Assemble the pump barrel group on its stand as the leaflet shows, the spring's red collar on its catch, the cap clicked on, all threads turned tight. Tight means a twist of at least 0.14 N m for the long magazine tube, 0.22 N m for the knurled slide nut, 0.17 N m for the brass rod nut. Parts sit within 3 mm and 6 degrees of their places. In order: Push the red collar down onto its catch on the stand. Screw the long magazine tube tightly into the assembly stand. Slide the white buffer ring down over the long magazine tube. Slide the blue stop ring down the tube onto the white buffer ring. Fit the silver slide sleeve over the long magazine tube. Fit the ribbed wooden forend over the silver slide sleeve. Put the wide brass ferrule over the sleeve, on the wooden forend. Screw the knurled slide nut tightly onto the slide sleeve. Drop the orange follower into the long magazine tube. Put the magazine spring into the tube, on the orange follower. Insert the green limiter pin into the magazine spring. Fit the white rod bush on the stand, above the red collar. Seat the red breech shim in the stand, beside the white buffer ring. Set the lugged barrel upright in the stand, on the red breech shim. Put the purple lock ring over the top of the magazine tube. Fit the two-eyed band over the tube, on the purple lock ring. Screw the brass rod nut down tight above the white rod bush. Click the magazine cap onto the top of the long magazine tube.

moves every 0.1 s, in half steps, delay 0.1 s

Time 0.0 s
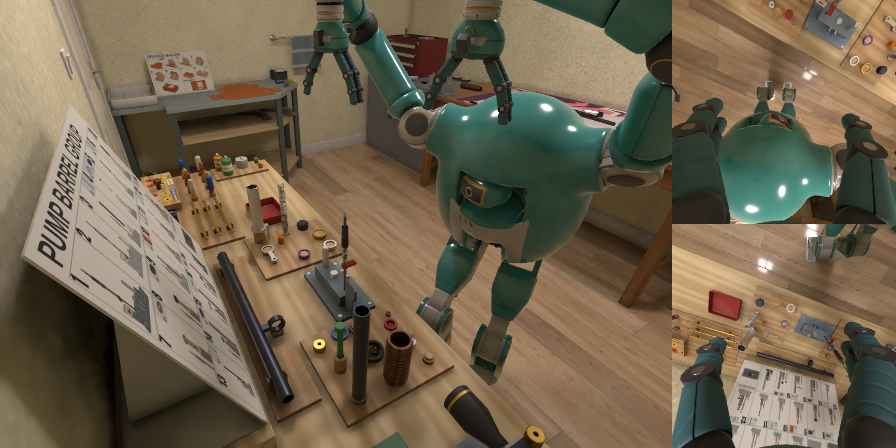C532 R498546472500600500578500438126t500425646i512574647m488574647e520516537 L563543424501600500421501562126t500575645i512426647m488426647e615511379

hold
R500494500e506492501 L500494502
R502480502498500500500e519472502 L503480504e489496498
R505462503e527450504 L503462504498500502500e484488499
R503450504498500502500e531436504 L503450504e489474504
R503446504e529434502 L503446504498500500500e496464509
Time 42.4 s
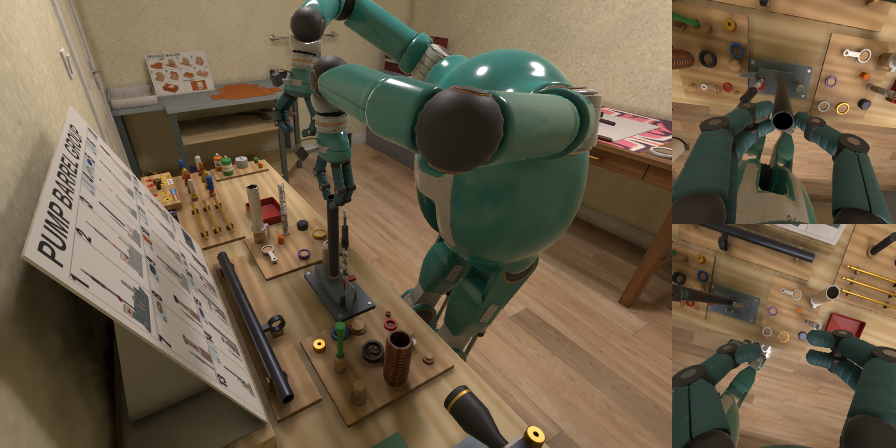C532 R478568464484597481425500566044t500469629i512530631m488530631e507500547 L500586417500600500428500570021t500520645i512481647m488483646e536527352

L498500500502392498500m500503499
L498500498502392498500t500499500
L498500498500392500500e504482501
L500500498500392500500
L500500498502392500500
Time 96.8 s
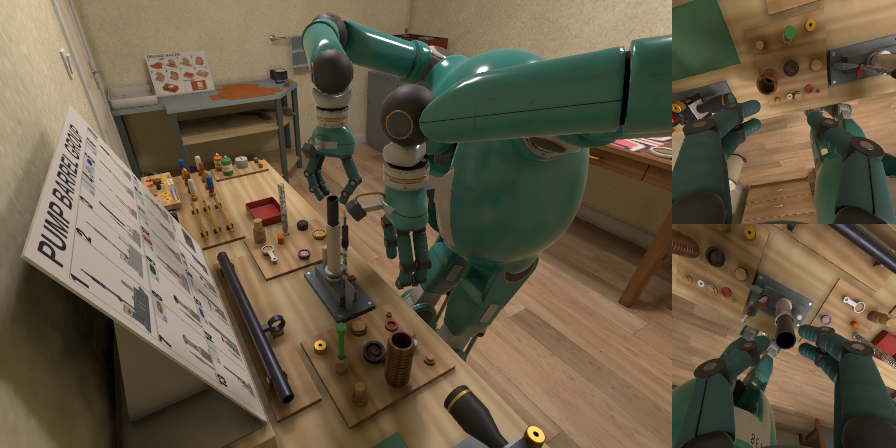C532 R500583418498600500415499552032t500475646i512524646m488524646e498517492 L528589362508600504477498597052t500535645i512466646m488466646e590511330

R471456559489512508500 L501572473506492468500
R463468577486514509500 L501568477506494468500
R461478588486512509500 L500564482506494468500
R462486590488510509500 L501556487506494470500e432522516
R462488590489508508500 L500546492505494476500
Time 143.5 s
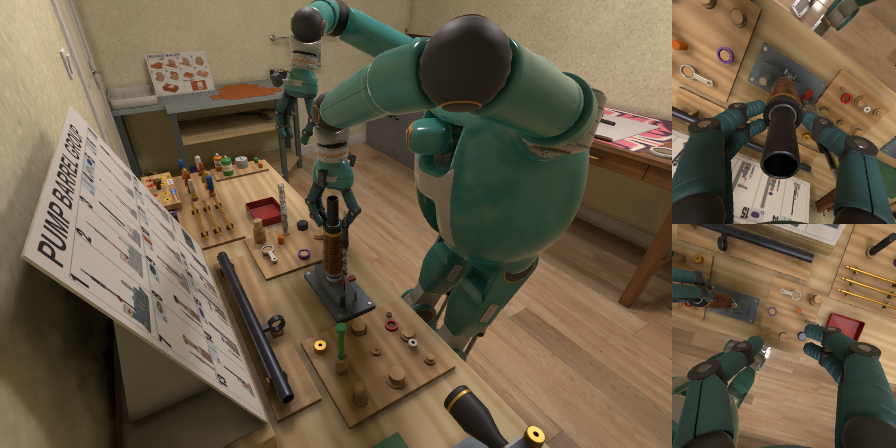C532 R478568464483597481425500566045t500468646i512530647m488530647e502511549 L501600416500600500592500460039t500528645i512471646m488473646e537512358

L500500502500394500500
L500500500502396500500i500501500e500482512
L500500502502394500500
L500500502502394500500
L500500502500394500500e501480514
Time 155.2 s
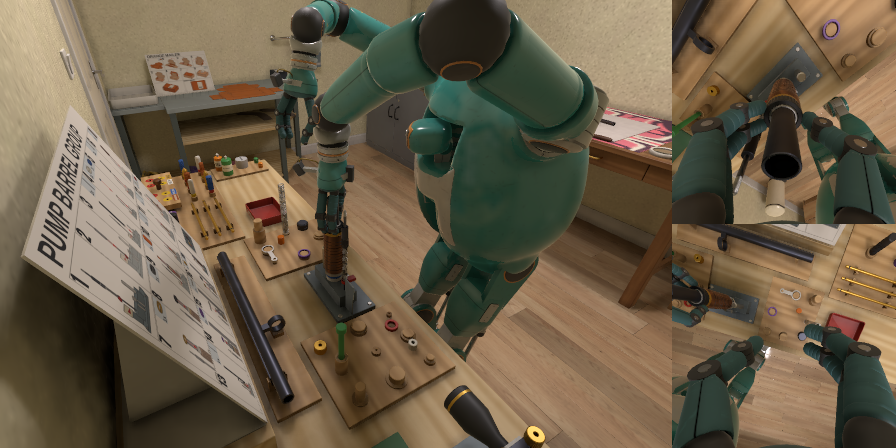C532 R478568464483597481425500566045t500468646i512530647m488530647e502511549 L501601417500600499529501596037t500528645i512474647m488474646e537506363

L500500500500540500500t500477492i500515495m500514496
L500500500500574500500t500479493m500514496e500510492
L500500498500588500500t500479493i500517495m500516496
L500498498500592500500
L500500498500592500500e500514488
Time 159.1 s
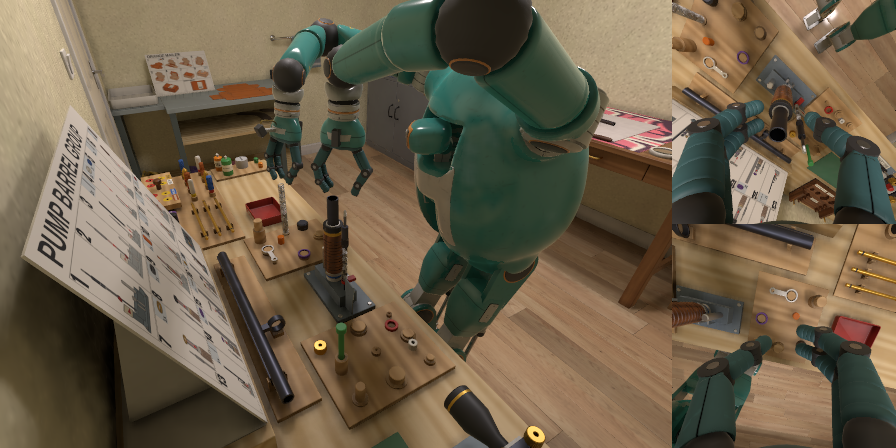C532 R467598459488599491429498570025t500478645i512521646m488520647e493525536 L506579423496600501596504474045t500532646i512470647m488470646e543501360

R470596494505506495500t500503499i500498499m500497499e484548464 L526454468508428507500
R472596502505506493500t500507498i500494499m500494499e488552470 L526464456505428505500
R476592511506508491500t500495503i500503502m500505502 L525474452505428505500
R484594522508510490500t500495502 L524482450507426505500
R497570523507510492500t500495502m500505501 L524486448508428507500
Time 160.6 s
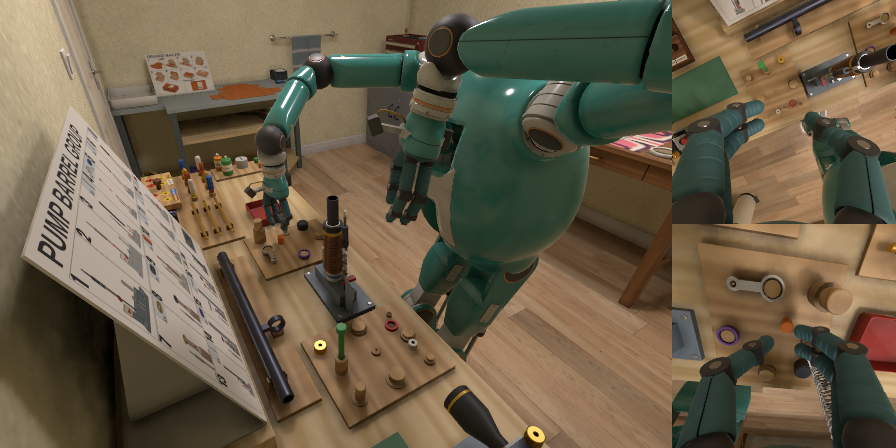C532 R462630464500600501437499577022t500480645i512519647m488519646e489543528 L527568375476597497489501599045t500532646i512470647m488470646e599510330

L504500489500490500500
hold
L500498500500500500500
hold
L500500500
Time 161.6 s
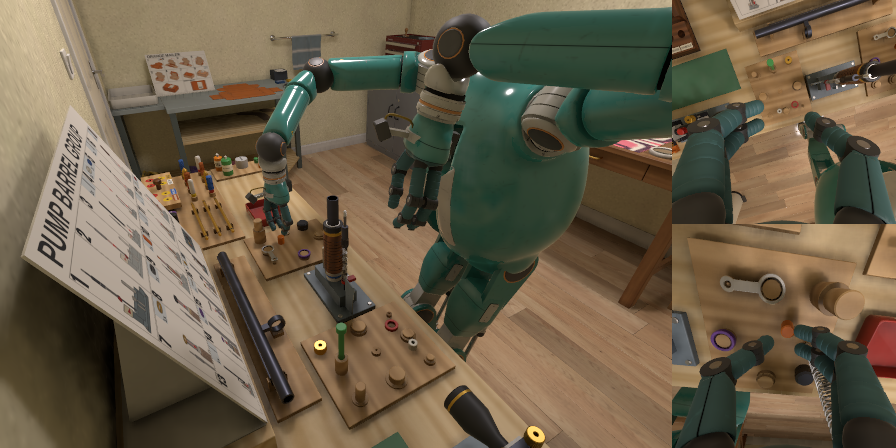C532 R463636464500600501437499577022t500480645i512519647m488519646e489545527 L528568374476597496485500599045t500532646i512470647m488470646e600511330

R500530500
R500526500
R500514500
hold
hold
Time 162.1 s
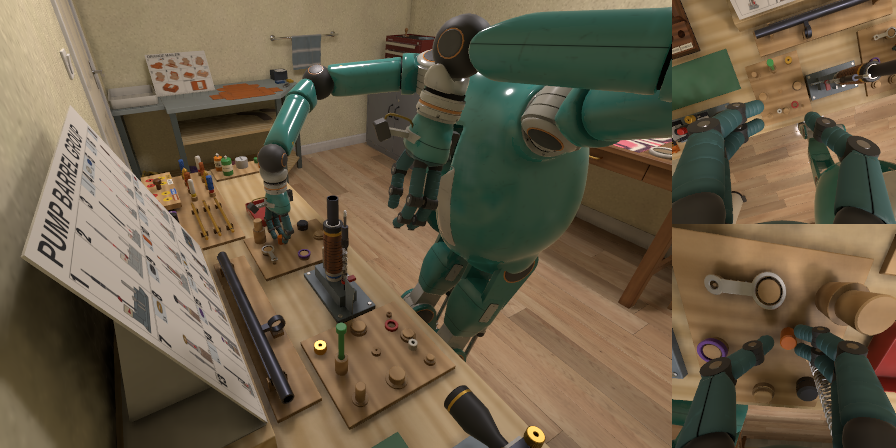C532 R463642464500600501437499577022t500480645i512519647m488519646e489550526 L528568374476597496485500599045t500532646i512470647m488470646e600511330

Rt500505500i500495500m500495500
hold
Rt500505500i500495500
Rt500504500i500496500m500495500
Rt500503499i500497499m500498499
Rt500507497i500495498m500495498
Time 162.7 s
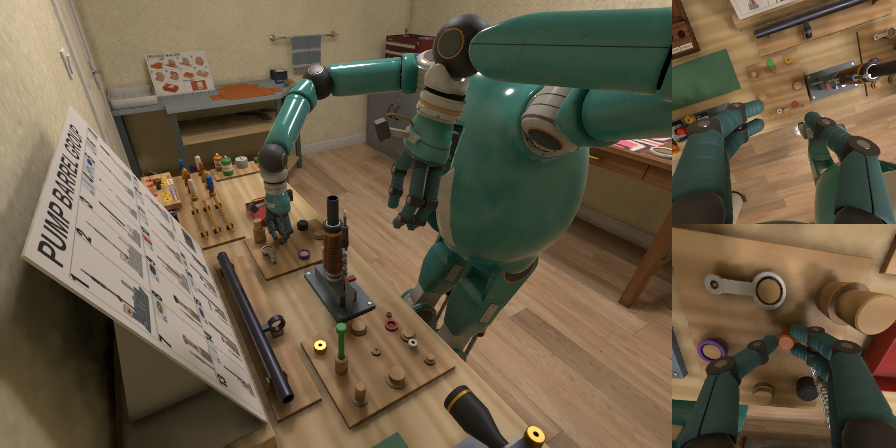C532 R463642464500600501437499577012t500485646i512514647m488514647e489550526 L528568374476597496485500599045t500532646i512470647m488470646e600511330

Rt500510495i500492497m500493497
hold
Rt500509496i500492497m500492497
hold
hold
R500488498t500508497
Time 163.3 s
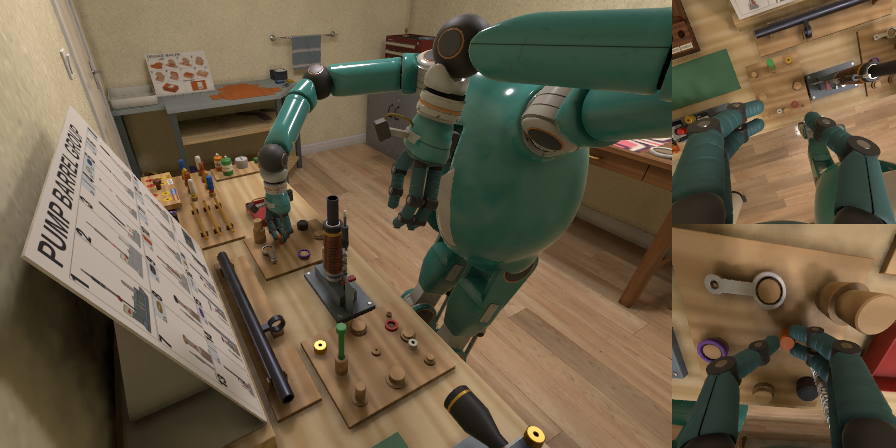C532 R463642464500600501437499577009t500487644i512513646m488514646e489550526 L528568374476597496485500599045t500532646i512470647m488470646e600511330

R501472496
R501454487
R508442478
R519428463
R531418451500500498500
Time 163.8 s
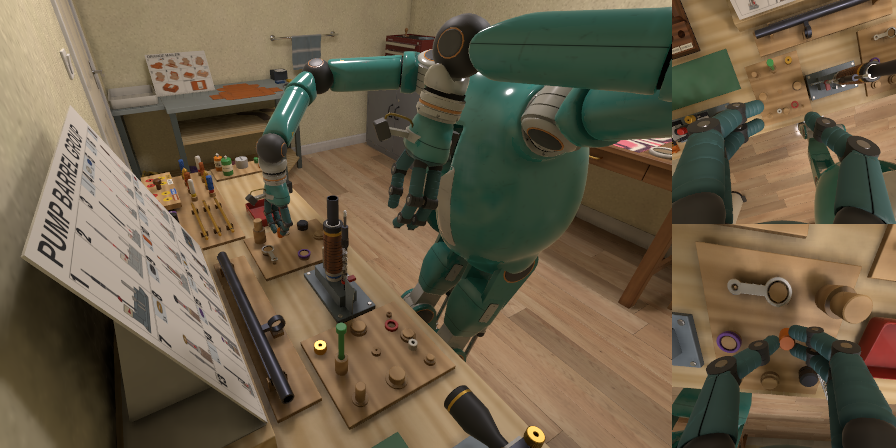C532 R464631460499600501437499577009t500487644i512513646m488514646e489543524 L528568374476597496485500599045t500532646i512470647m488470646e600511330

R538414447
R540414447e501448467
R540414447502500498500e504448462
R542416446e506454462
R542414446500500498500e509454463
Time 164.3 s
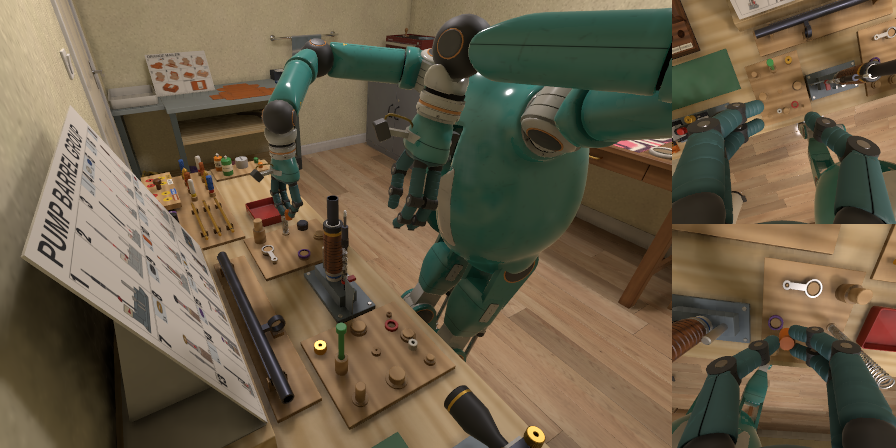C532 R473610447501600501437500577009t500487644i512513646m488514646e489532518 L528568374476597496485500599045t500532646i512470647m488470646e600511329

R544418448
R546416445500500498500
R548420445
R552424444500500498500
R555428441
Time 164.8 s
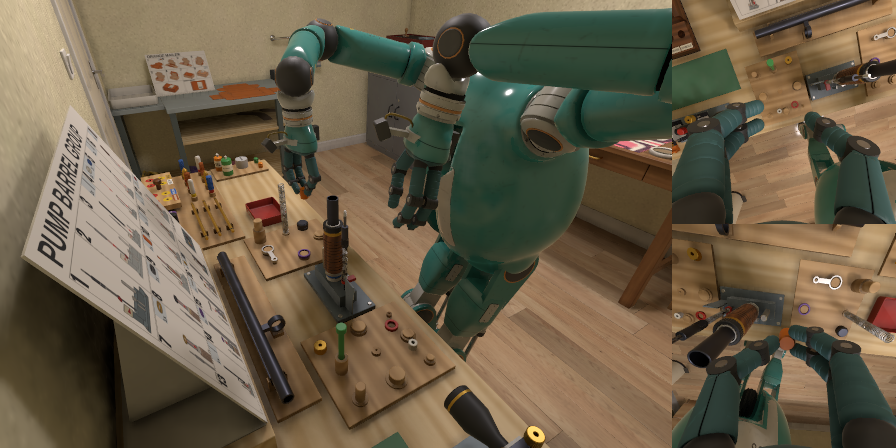C532 R485587432502600501437500577009t500487644i512513646m488514646e493520506 L528568374476597496485500599045t500532646i512470647m488470646e600511329

R559440441
R558456443
R540490459499500504500
R520518477
R505524493498500502500
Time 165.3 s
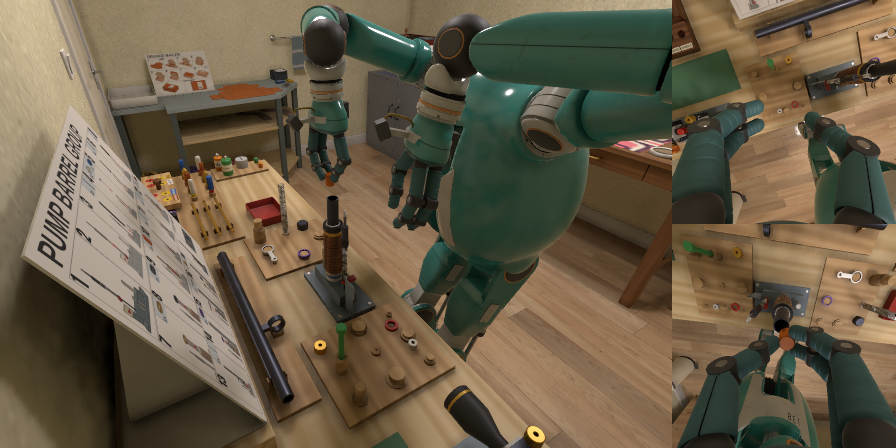C532 R500574417500600500437500578009t500487644i512513646m488514646e499513492 L528568374476597496485500599045t500532646i512470647m488470646e600511329

R500516500
R500508500
R500506500
hold
R500504500
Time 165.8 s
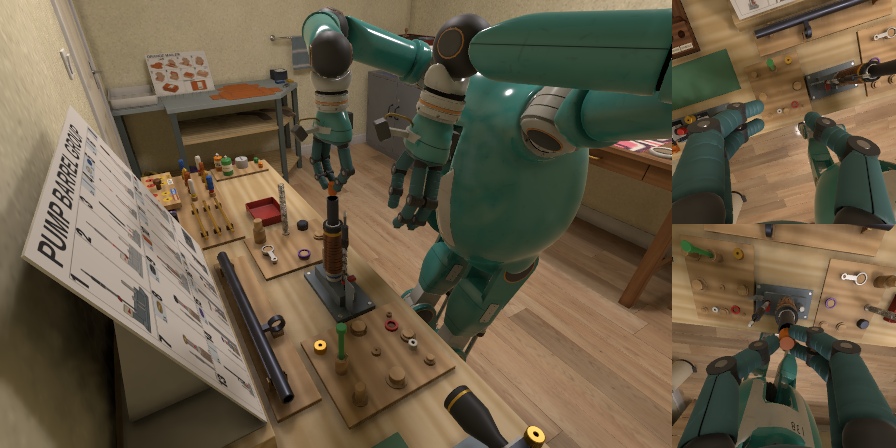C532 R501578417500600500437500578009t500487644i512513646m488514646e498514492 L528568374476597496485500599045t500532646i512470647m488470646e600511329

hold
hold
hold
R498506500
R498510500
R500512502
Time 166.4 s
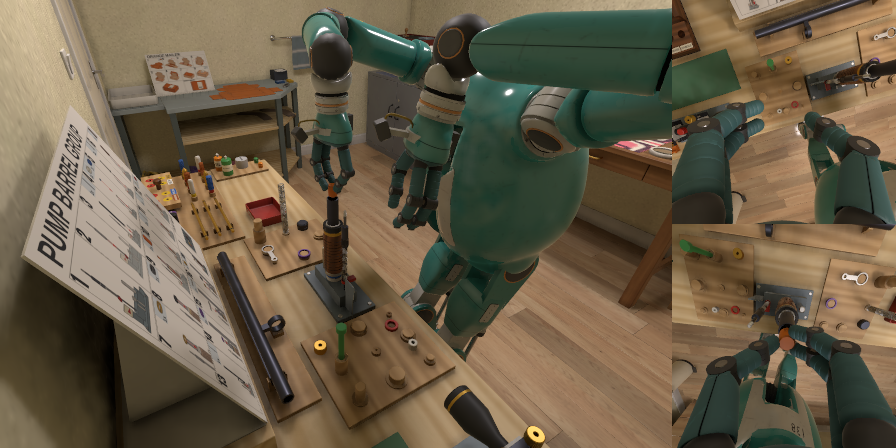C532 R500579417500600500437500578009t500487644i512513646m488514646e498515492 L528568374476597496485500599045t500532646i512470647m488470646e600511329

R500510502
R498510500
R500512500
R500514500
R500512500t500506498i500493497m500494498
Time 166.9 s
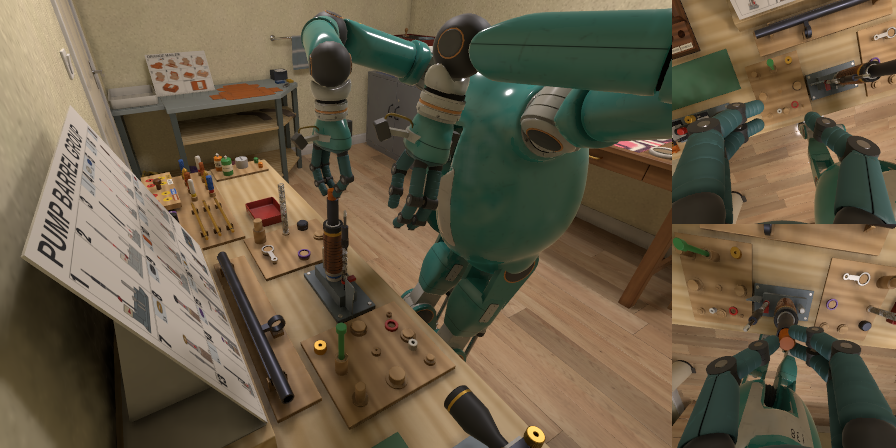C532 R500582417500600500437500577009t500487644i512513646m488514646e497517492 L528568374476597496485500599045t500532646i512470647m488470646e600511329

R500508500t500502499i500498499m500498499
Rt500499500i500501500m500501500
Rt500498499i500503500m500503500
Rt500497500i500504501m500504501
Rt500497500i500505501m500505501
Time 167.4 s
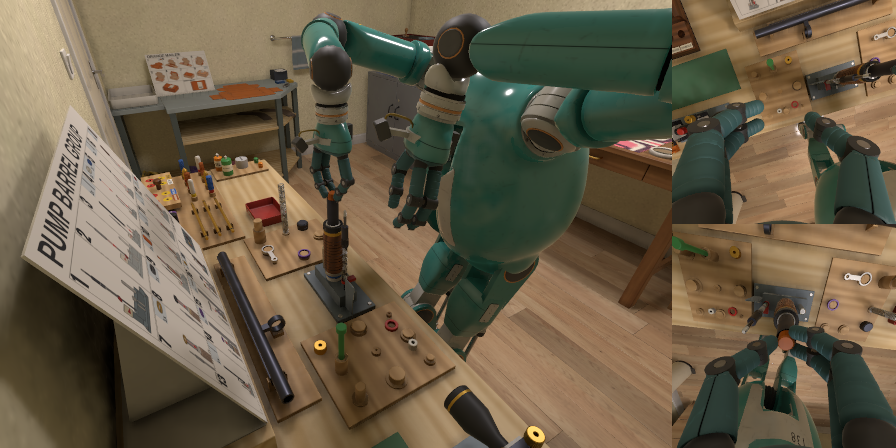C532 R500583417499600500437500578012t500484645i512514645m488514645e497517492 L528568374476597496485500599045t500532646i512470647m488470646e600511329

Rt500495500i500508501m500507501
Rt500496500i500509501m500509501
Rt500497501i500509502m500509502
Ri500504501m500510502
Ri500499500m500503501
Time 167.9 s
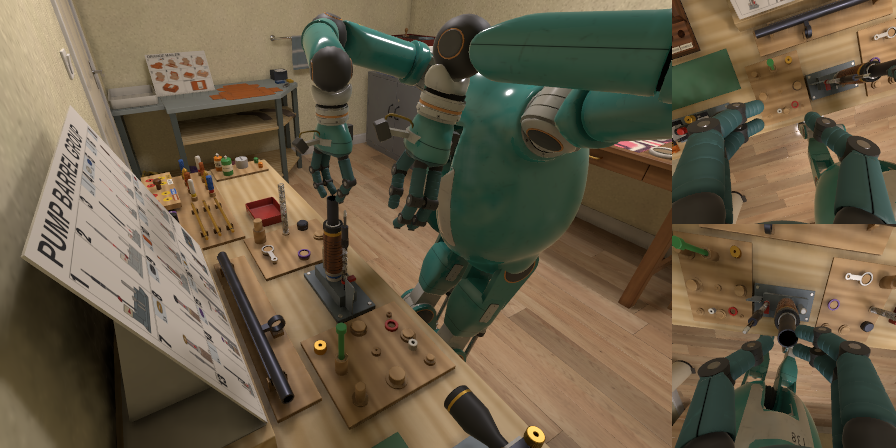C532 R501583417500600500437500577026t500479645i512522647m488522646e497517492 L528568374476597496485500599045t500532646i512470647m488470646e600511329

Rm500498500
hold
hold
hold
R494482511498502502500t500502500i500499500m500499500
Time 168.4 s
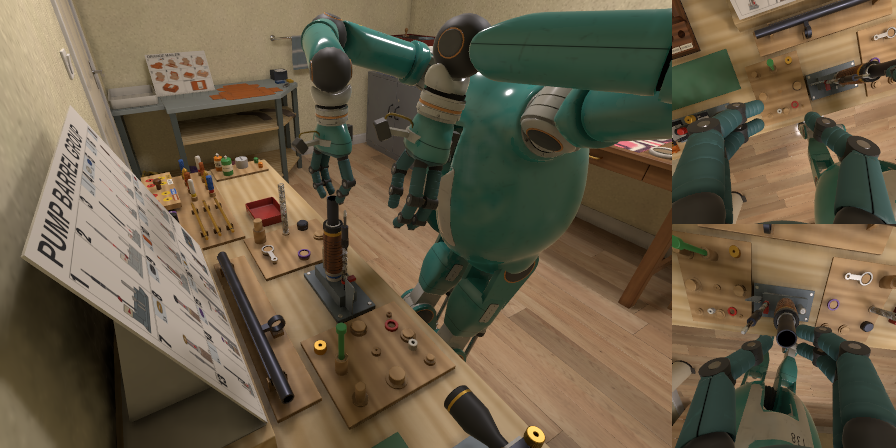C532 R500583417500600500437500578025t500479646i512521647m488521647e497517492 L528568374476597496485500599045t500532646i512470647m488470646e600511329

R485466526497502505500t500507498i500495499m500495499e501472533
R470476551495500507500t500503499i500498499m500498499
R454498575t500507498i500495499m500494499
R449516586498500502500t500497501i500500501m500500501
R448518584
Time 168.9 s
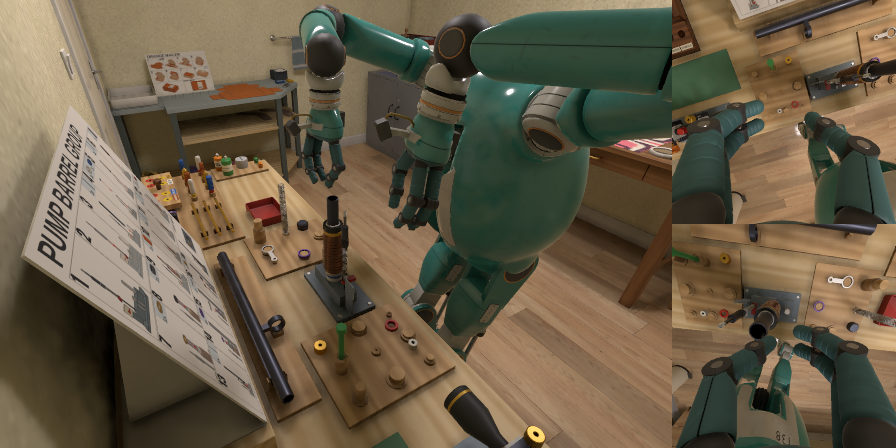C532 R492580430496600497437500578015t500485644i512517646m488517646e494514509 L528568374476597496485500599045t500532646i512470647m488470646e600511329

R450520584
R450522584m500501500
R450526584e501512573
R450528584
R450530582502500498500
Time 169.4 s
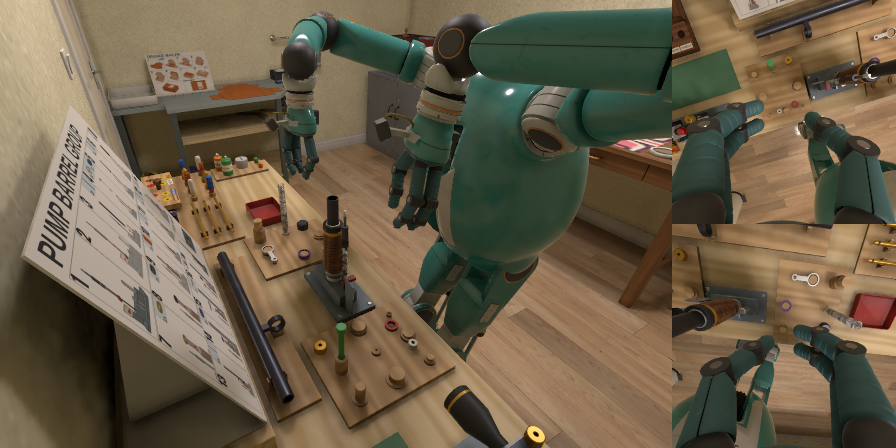C532 R479586453495600497437500578021t500480646i512518647m488518647e494518531 L528568374476597496485500599045t500532646i512470647m488470646e600511330

R452534582504500497500
R451536580504500497500
R456538575504500497500
R467538556504500497500
R477532537504500497500
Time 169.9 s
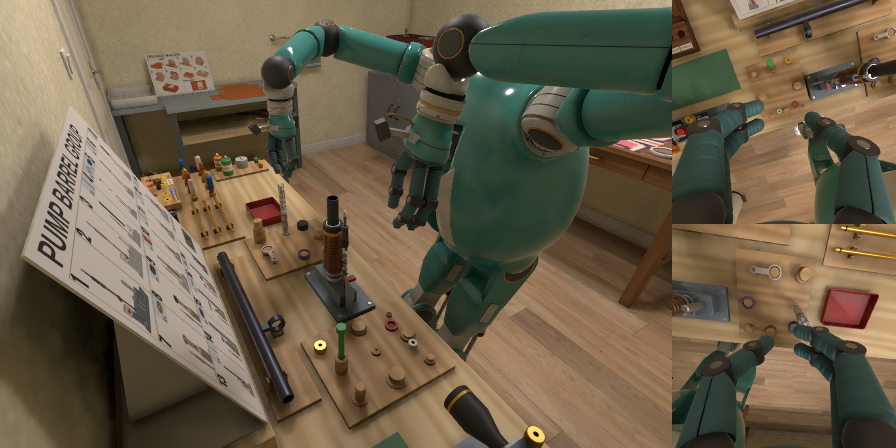C532 R467594473498600499437500578021t500480646i512518647m488519647e495524543 L528568374476597496485500599045t500532646i512470647m488470646e600511330

R489518517
R495508505502500500500
hold
hold
hold
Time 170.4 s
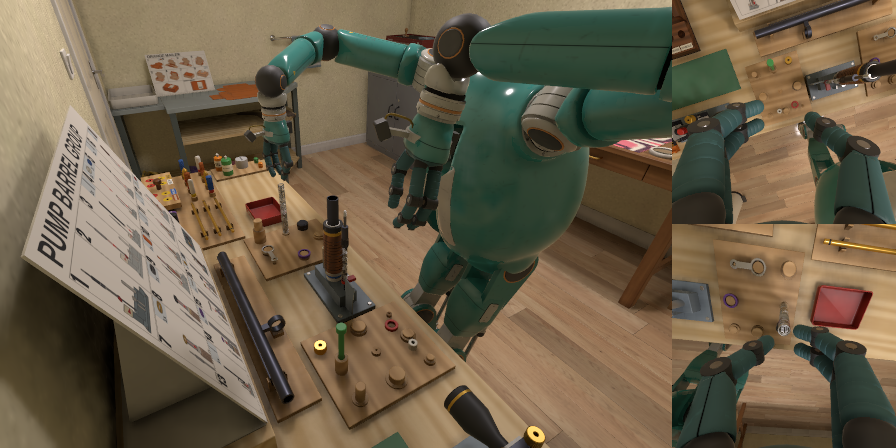C532 R464599478499600501437499578021t500480646i512518647m488519647e495526544 L528568374476597496485500599045t500532646i512470647m488470646e600511330

R500512500
R500524498e496504493
R500528498
R500522498502500500500
R500522500
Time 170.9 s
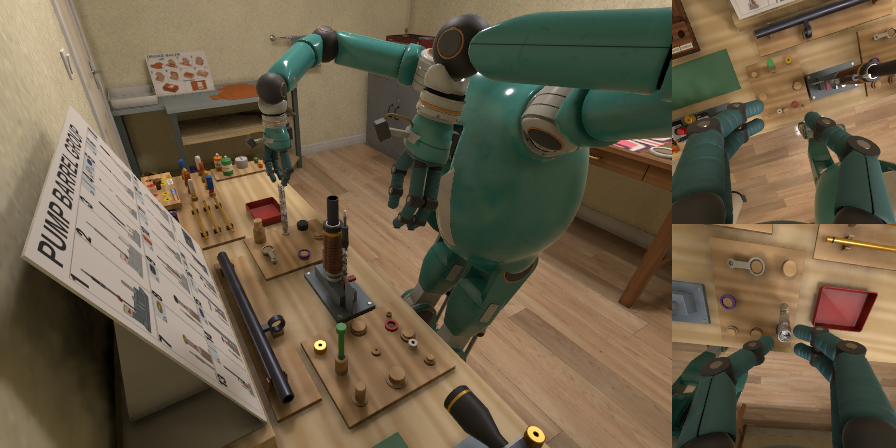C532 R464604478499600501437499578021t500480646i512518647m488519647e494527544 L528568374476597496485500599045t500532646i512470647m488470646e600511330

R500520500
R500512500
hold
hold
Rt500505500i500494500m500495500
hold
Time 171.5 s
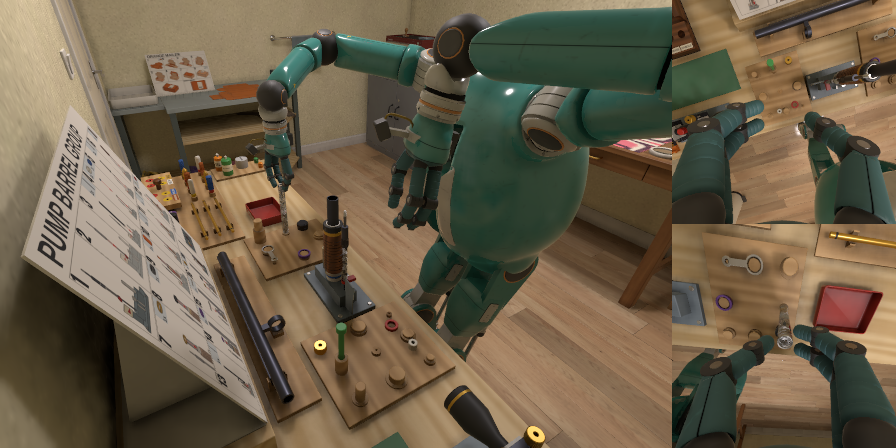C532 R464607477500600502437498578019t500481646i512517647m488518647e494529543 L528568374476597496485500599045t500532646i512470647m488470646e600511330

Rt500505500i500494500m500495500
Rt500501500i500498500m500499500
Rt500504498i500496498m500497499
Rt500506497i500495497m500496498
Rt500505498i500496498m500497499
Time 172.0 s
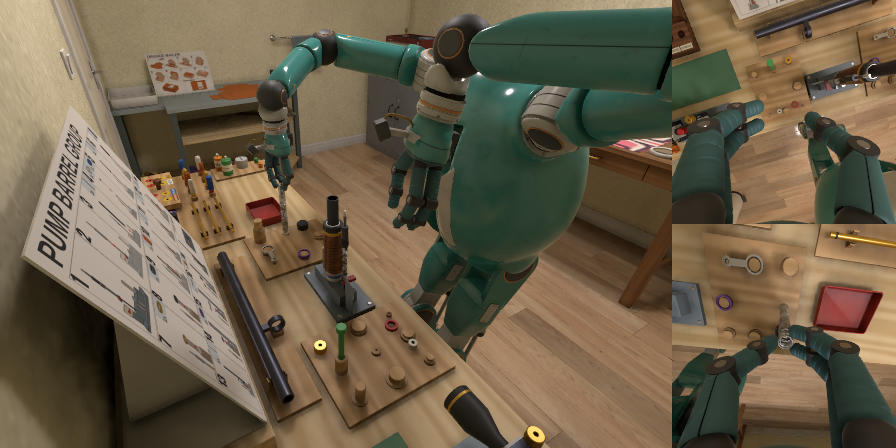C532 R464607477500600502437498578010t500486645i512513646m488513646e494529543 L528568374476597496485500599045t500532646i512470647m488470646e600511330

Rm500497499
Rt500505498i500495499m500497499
Rt500506497i500495498m500496498
Rt500506498i500494498
R500488500t500506498
R500464500m500496499
R500444498
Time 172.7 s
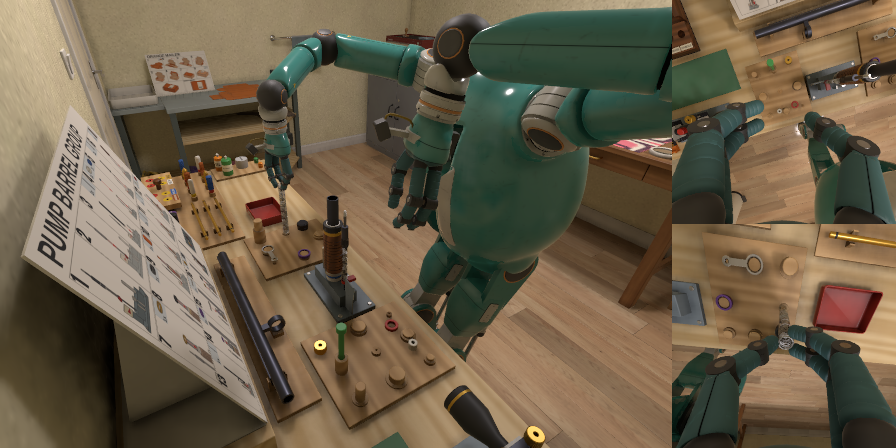C532 R464606477500600502437498578009t500486645i512512646m488513646e494529543 L528568374476597496485500599045t500532646i512470647m488470646e600511330

R502432500
R504428497
R505420493
R509418486
R515418476e507458482
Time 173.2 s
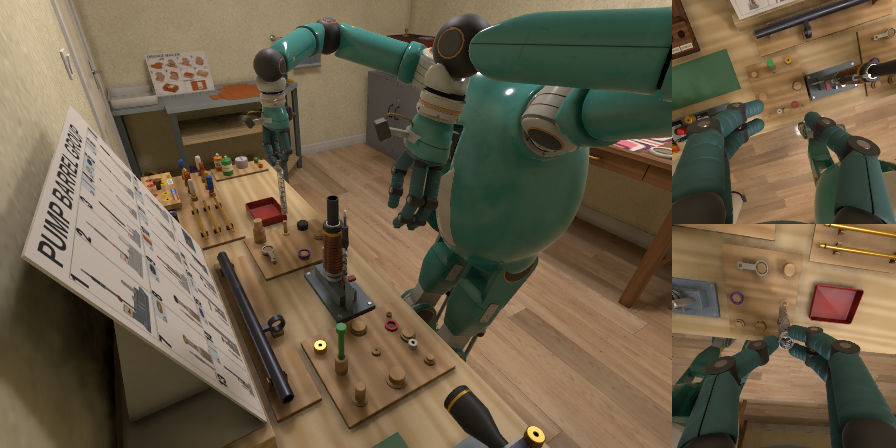C532 R464585476499600502437498578009t500486645i512512646m488513646e496519543 L528568374476597496485500599045t500532646i512470647m488470646e600511330

R521418465e506456472
R527418455
R534416446
R537424443
R536424439
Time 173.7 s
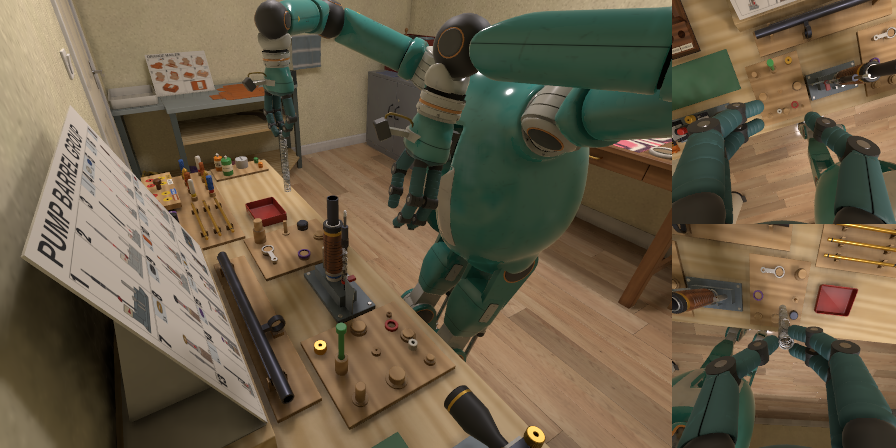C532 R472563465499600502437498578009t500486645i512512646m488513646e498508533 L528568374476597496485500599045t500532646i512470647m488470646e600511330

R538426437
R539432435
R539438433
R540444428e521464434
R540452428
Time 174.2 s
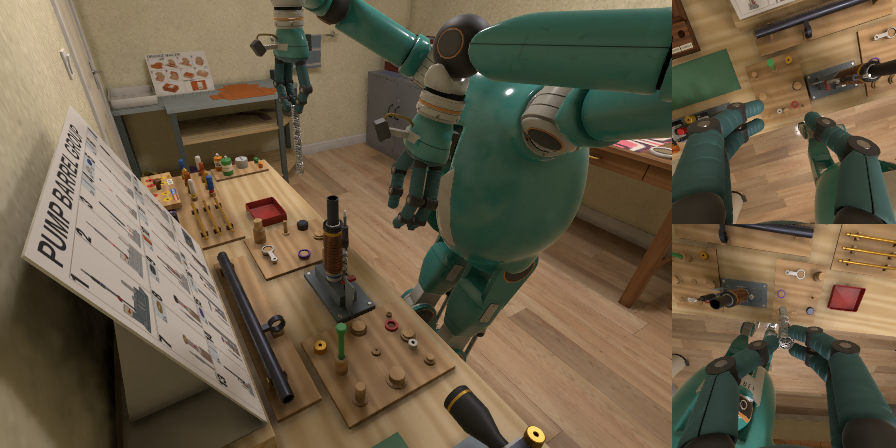C532 R482544447499600502438498578009t500486645i512512646m488513646e502498515 L528568374476597496485500599045t500532646i512470647m488470646e600511330

R541470424498500500500
R543496422
R542510426
R541508430
R535506442
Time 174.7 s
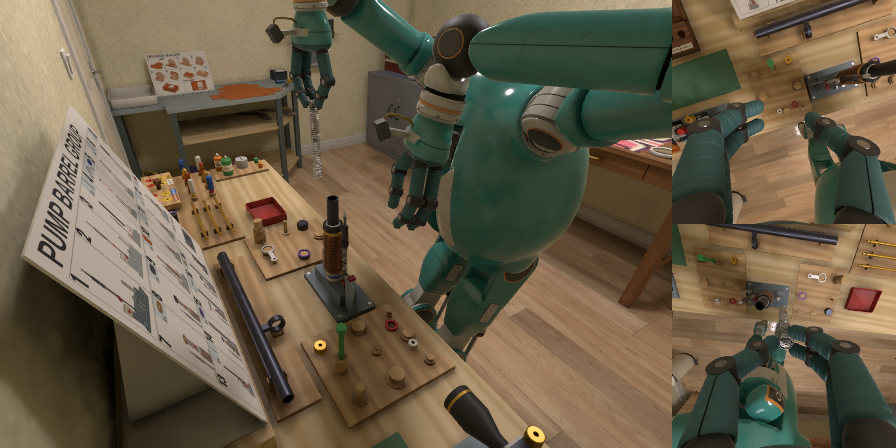C532 R494540427499600502438498578009t500486645i512512646m488513646e506496497 L528568374476597496485500599045t500532646i512470647m488470646e600511329

R526510456
R517514472
R509516486
R505514495
R502510498
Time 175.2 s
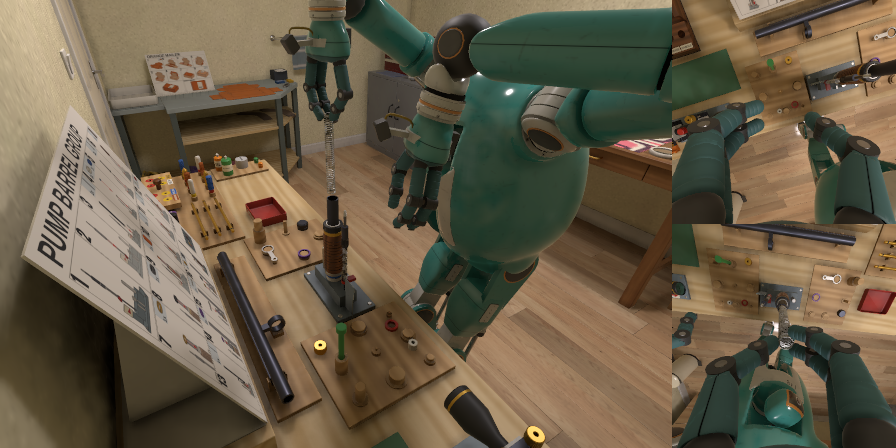C532 R499544418499600501438498578009t500486645i512512646m488513646e508498491 L528568374476597496485500599045t500532646i512470647m488470646e600511329

R500506500
hold
hold
hold
R500504502
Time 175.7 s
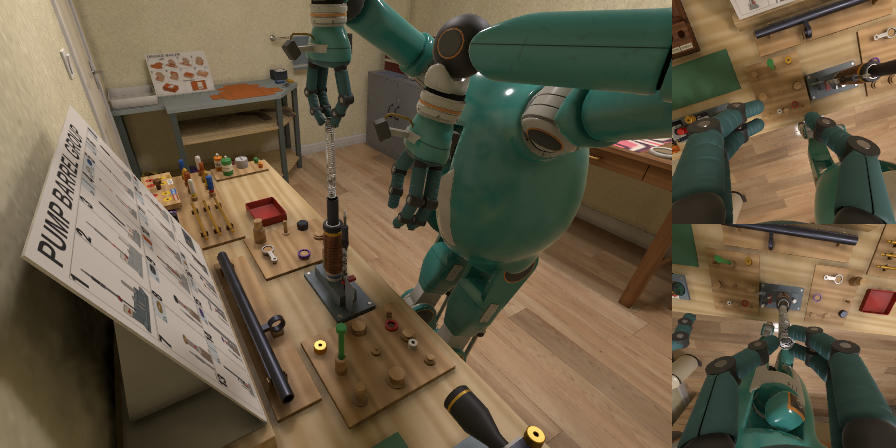C532 R499545418499600501438498578009t500486645i512512646m488513646e507498491 L528568374476597496485500599045t500532646i512470647m488470646e600511329

R501508504
R498508502
R498508500
R500508500
R502508500
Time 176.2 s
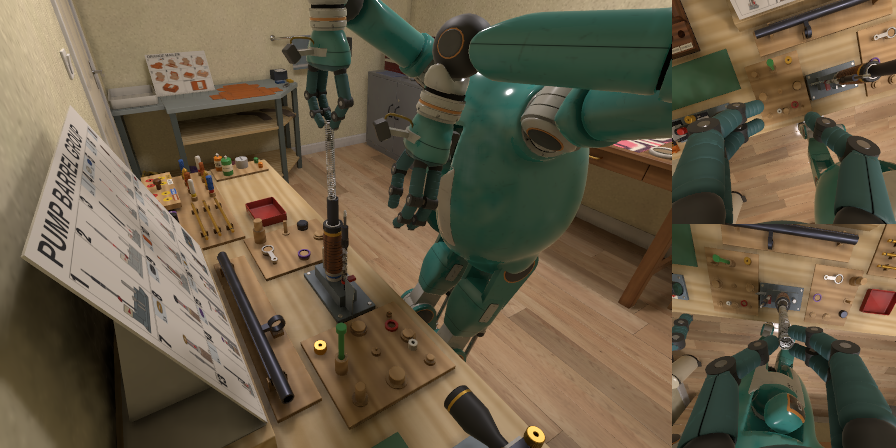C532 R499547418499600501437499578009t500486645i512512646m488513646e507499492 L528568374476597496485500599045t500532646i512470647m488470646e600511329

R500504500
hold
hold
R502522500
R502546498
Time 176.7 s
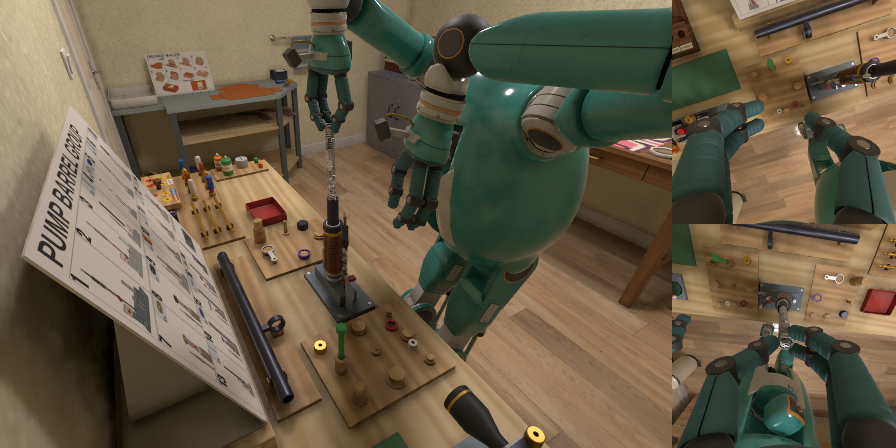C532 R499548418499600501437499578009t500486645i512512646m488513646e506500492 L528568374476597496485500599045t500532646i512470647m488470646e600511329

R502562498e487520505
R503568495e488520500
R503570495
R502570498
R500570500
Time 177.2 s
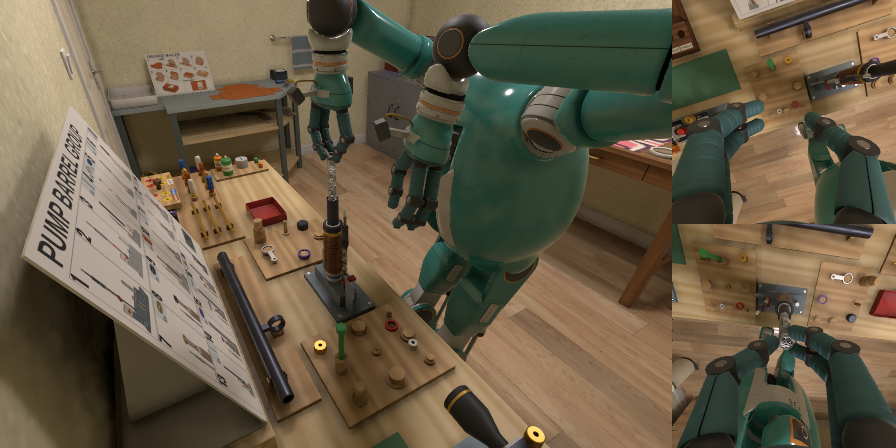C532 R500566417499600501437499578009t500486645i512512646m488513646e502506492 L528568374476597496485500599045t500532646i512470647m488470646e600511329

R500568500
R500556500
R502540500
R502530500
R500524500t500504499i500496499m500497499
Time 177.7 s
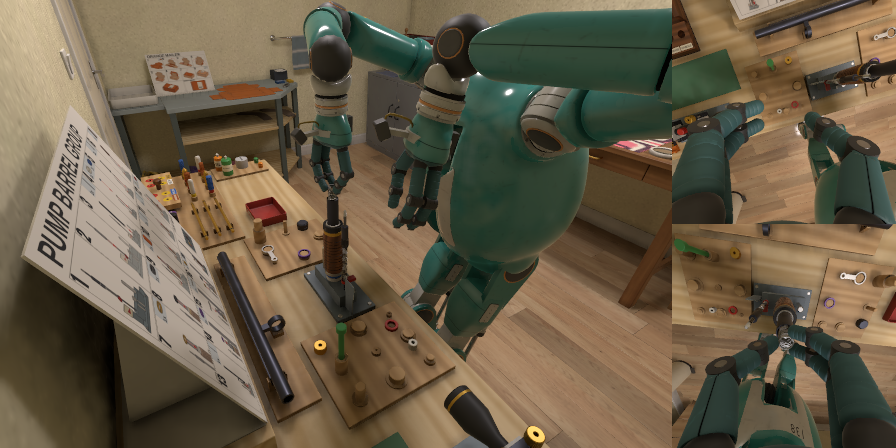C532 R500581417499600501437499578009t500486645i512512646m488513646e499513491 L528568374476597496485500599045t500532646i512470647m488470646e600511329

R500512500t500501500i500499500m500499500
R500504500t500499500i500501500m500501500
Rt500498500i500503500m500502500
Rt500497499i500504500m500504500
Rt500496499i500505500m500505500
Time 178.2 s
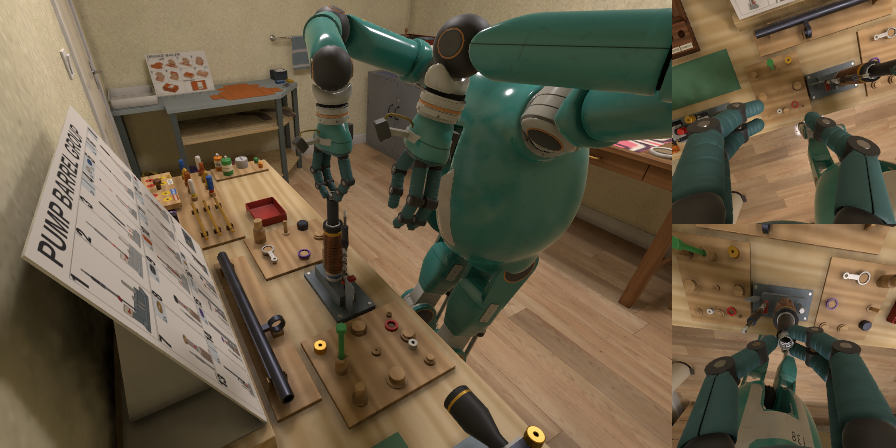C532 R501583417499600501437499578012t500484645i512513646m488513646e499514491 L528568374476597496485500599045t500532646i512470647m488470646e600511329

Rt500497500i500506501m500505501
Rm500505501
Ri500506501
Rt500499500i500502500
hold
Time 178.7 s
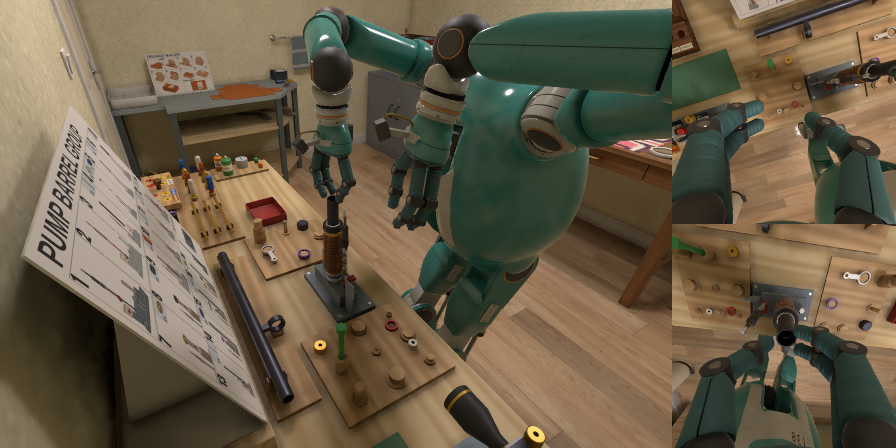C532 R500583417499600501437499578022t500480645i512520647m488519646e499514491 L528568374476597496485500599045t500532646i512470647m488470646e600511329

hold
hold
R497480513498498500500 L487516495499500496500t500494500i500506500m500506500
R494462530496494503500 L471534490501500494500t500493500i500505500m500505500
R481458555493490508500 L458552484502500489500t500493498i500505499m500505499e457484507
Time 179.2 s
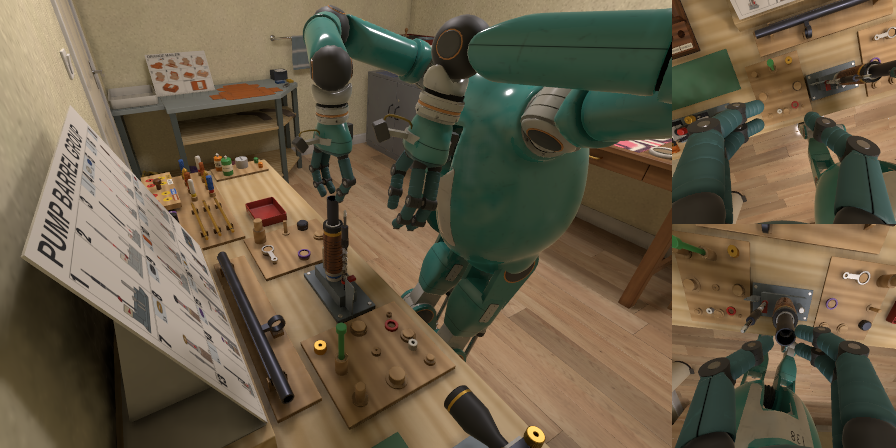C532 R500581418499600500437499577023t500480645i512520646m488519646e499513493 L527569373477597496485501599043t500531646i512471647m488471646e599511330

R469466576490488510500 L451564480501500487500t500497500i500503500m500502500e443484510
R462474590488488511500 L448570476501500487500t500495500i500505500m500504500e435490512
R458480593488490511500 L450574476501502487500
R458482593490490510500e506494615 L453576473501502487500t500496500i500504500m500504500
R458484591490492510500e513498610 L456578474501500487500i500503500m500504500
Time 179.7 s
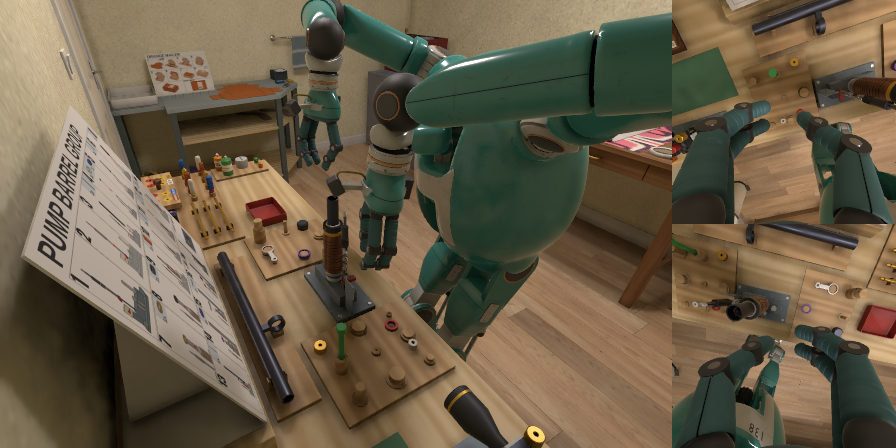C532 R490572441490599489429500570023t500480645i512520646m488519646e497507525 L513589367490599498485501599026t500521645i512479646m488478646e579508333

R455486587491494508500e518504605 L458576476501500487500t500493498i500505499m500505499
R454490585493496508500 L463576479501500487500t500499500i500501500m500502500
R463488567495496507500 L474560485500500492500t500494498i500504499m500504499
R473492547496498503500 L488546492501500496500t500502501i500499501m500500501
R486496523498498500500 L495524495502500498500
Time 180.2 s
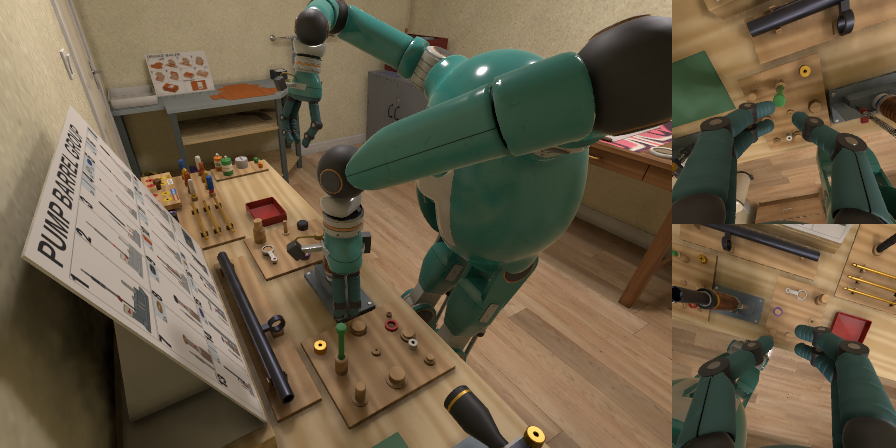C532 R479569462483597481425500566023t500480645i512520646m488519646e502510548 L504608361501600499485501599016t500516644i512483646m488482646e564514336

R496498509 L498508498
R498500502
L500500500t500501500
hold
hold
Rt500497502i500503501m500503501
